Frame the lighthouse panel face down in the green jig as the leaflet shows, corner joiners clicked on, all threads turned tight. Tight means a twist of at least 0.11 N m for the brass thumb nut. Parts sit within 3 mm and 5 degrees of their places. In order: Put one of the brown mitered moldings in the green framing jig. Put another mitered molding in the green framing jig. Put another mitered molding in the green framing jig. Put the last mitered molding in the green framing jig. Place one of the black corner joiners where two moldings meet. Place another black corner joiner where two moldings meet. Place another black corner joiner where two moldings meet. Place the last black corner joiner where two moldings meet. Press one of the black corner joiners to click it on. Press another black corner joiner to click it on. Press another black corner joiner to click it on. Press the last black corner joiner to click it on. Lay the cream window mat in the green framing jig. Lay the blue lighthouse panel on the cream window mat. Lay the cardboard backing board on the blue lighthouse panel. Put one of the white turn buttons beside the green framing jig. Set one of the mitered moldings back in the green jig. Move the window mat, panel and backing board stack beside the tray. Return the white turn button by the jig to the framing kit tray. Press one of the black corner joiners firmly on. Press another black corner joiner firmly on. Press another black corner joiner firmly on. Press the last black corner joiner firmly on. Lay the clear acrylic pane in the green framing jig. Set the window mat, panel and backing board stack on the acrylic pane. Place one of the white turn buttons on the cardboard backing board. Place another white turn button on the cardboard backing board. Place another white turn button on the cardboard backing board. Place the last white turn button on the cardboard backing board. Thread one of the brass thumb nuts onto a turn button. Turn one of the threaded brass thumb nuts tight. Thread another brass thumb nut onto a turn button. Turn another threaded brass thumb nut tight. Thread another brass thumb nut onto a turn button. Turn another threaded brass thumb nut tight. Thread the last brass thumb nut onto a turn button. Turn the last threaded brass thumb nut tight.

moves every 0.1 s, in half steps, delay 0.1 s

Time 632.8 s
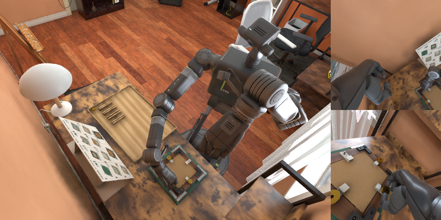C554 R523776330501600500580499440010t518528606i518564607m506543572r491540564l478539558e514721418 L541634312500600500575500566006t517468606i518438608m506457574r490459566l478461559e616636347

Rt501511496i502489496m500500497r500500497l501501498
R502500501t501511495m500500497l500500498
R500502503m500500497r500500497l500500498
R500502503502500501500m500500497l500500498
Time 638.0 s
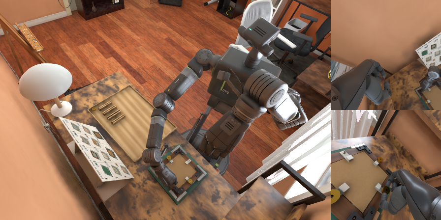C554 R523776330501600500580499440010t518528607i518564608m507543567r490540560l479540554e514721418 L541634312500600500575500566006t517468606i518438608m506457574r490459566l478461559e616636347

hold
Rm500501498l500501499
Rt500505498i501494498m500501498r499501499l500501499
R500496500499524502500
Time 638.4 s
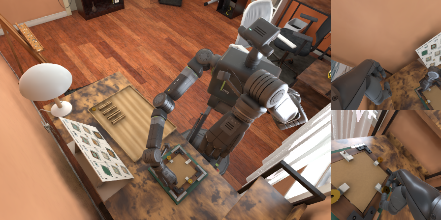C554 R523776330500600500580500440010t518529607i518564608m507544564r490541557l479541552e514720417 L541634312500600500575500566006t517468606i518438608m506457574r490459566l478461559e616636347

R499498502500560500500
R499498504500586500500m500501499r500501499l500501499
R500496506498594499500
R502496504498596499500t501506497i501493497r500501499
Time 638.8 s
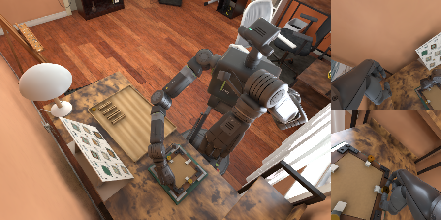C554 R523776330499600501541501409010t517529607i518564608m507545563r490542556l478542551e510726428 L541634312500600500575500566006t517468606i518438608m506457574r490459566l478461559e616636347

R503498503498596499500t501507497i501492497
R503498503500598500500t501508496i501491496
R503498503500602500500t501509495i501490495
R502498504500608500500t502510495i502489495
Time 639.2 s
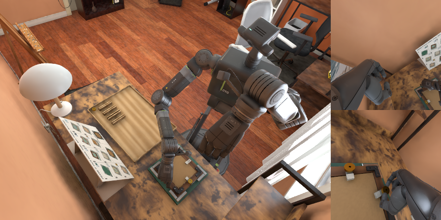C554 R523776331500600500474500403010t517529607i518564608m507545562r490543556l478542551e514732432 L541634312500600500575500566006t517468606i518438608m506457574r490459566l478461559e615636347

R502498504500612500500t502511495i502488494
R503498503501614498500
R503498503501616498500t501511495
R503498503503614500500i501489495
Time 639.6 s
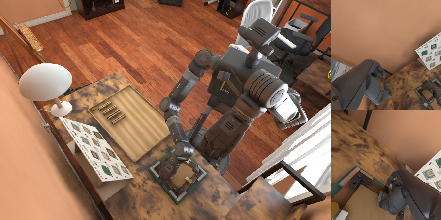C554 R523776331501600499414500448010t518529607i518564608m507545562r490543556l478542551e528738422 L541634312500600500575500566006t517468606i518438608m506457574r490459566l478461559e615636347

R505498504502588501500t501505498i501494498
R505498504503546503500t501500500i501500500
Rt500499500i500501500
Rt500498500i500502500
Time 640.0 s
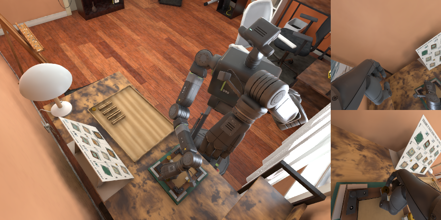C554 R523776331499600500401499486011t518529607i518565609m507545562r490543556l478542551e537736413 L541634312500600500575500566006t517468606i518438608m506457574r490459566l478461559e615636347

Rt500497501i500502500
Rt500496500i500503500
Ri500503499
Rm500499502r500499501l500499501
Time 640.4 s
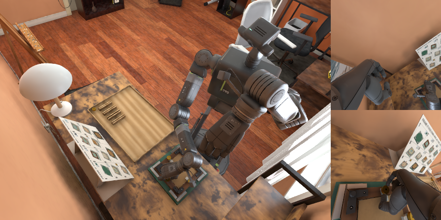C554 R523776331499600500401499486017t518525607i518568609m507545562r490543556l478542551e538736413 L541634312500600500575500566006t517468606i518438608m506457574r490459566l478461559e615636347

Rt499500499i499501499m500499505r500497503
Rm500499506r500498506l501498505
R499498502498472499500m500500506r500499504l501499503e474502520
R497498500500430500500m500500506r500500503l501499506
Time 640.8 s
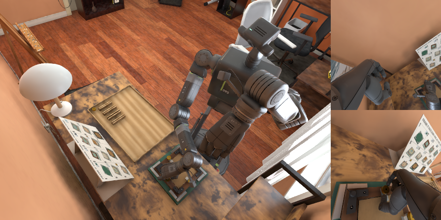C554 R523776331500600500402500480017t517524606i517569607m507544569r490540561l478540555e536736414 L541634312500600500575500566006t517468606i518438608m506457574r490459566l478461559e615636347

R497498503500400500500m500500505r500500502
R499498502500390500500r500500502
R500498500500384500500r500500502l500500502e418486564
R501498498500384500500r500500502
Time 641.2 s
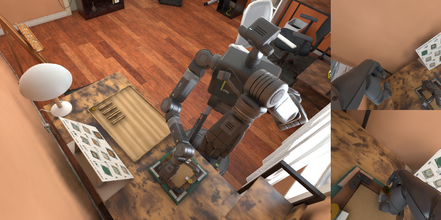C554 R523776331500600501432500427017t517524606i517569607m507544574r490540563l479539559e526737424 L541634312500600500575500566006t517468606i518438608m506457574r490459566l478461559e616636347

R501496498498390499500r500500502
R501494498498394499500
R500494500498400499500r500500501
R501496498498402499500
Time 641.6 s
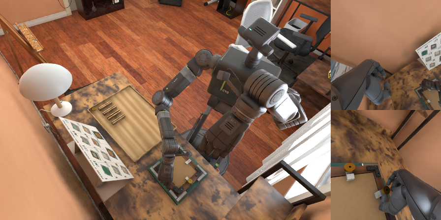C554 R523776330499600501509502400017t517524606i517569607m507544574r490540566l479539560e511729431 L540634312500600500575500566006t517468606i518438608m506457574r490459566l478461559e615636347

R501496498498406499500t500502500i500498500e488458465
R503496497498404499500t501505500i501495500
R501496498498402499500
R507494498497424497500i500495500
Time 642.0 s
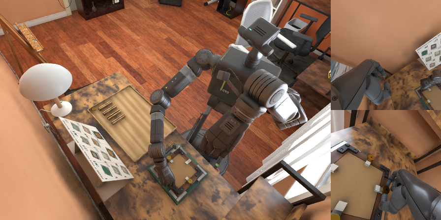C554 R523776330499600501568501427012t517528606i518565608m507544574r490540566l479539560e511721422 L540634312500600500575500566006t517468606i518438608m506457574r490459566l478461559e615636347

R506494500498460499500t500498500i500499500
Rt499502498i500496498m500500499r500500499l500500499
Rt499507497i501493497m500500497r500500497l501500497
Rt500505498i501496498
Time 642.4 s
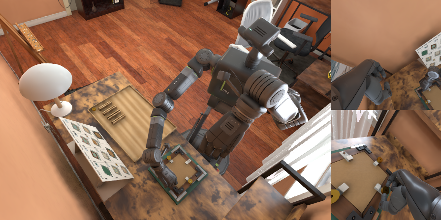C554 R523776330500600500580500440011t518527606i518563607m507544573r490540565l478539559e513719417 L541634312500600500575500566006t517468606i518438608m506457574r490459566l478461559e615636347

Rt500505499i501495499m500500497r500500497l501501497
Ri501495498m500500497r500500497
R502502501i501494498m500500497l500500498
Rt500506497i501493497m500500497r500500497l500500498
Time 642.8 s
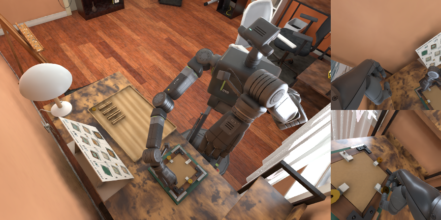C554 R523776330500600500580500440010t518528607i518564608m507544568r490540561l479540555e513719417 L541634312500600500575500566006t517468606i518438608m506457574r490459566l478461559e615636347

Rt500507497i501492497m500500497l500500498
Ri501492496m500500497r500501497l500501498
Rt501508497i502491496m500500497l500501498
Rt501509496m500501498
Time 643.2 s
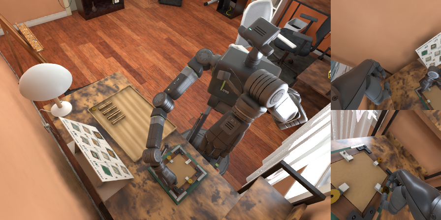C554 R523776330500600500580500440010t518529607i518564608m507544565r490541558l478541553e513719417 L541634312500600500575500566006t517468606i518438608m506457574r490459566l478461559e615636347

R502502501500510500500i502490495r500501499l500501499
R503502503500542500500t500510496i501489495
R502502504500576500500r499501499
R502502504500592500500
